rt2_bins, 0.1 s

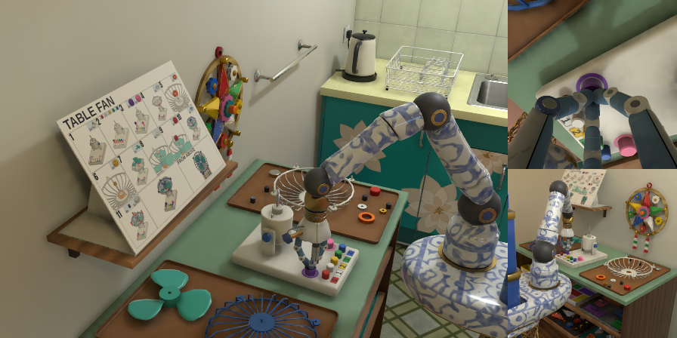R 445 266 68, 0 0 -100, 48 -88 0, 0, tips 0 -6 146, 7 4 146, -7 4 146. Base. Camera 114 1444 1007, 35 -81 -47, -91 -41 2

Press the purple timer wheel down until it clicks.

0 128 128 125 128 128 128 255 128 130 127 123 125 125 131 125 126 128 128 128
